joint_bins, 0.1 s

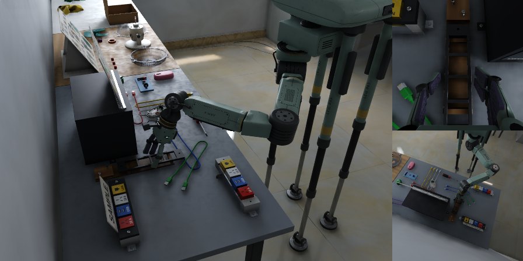R joints -48 85 85 103 111 77 -43, 830 -54 792, 41 -9 -91, -22 -98 0, 72. Torso joints 590. Base. Camera 1229 904 1632, -43 -70 -57, -85 53 0

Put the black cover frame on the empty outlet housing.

128 128 128 128 128 128 128 109 128 128 128 128
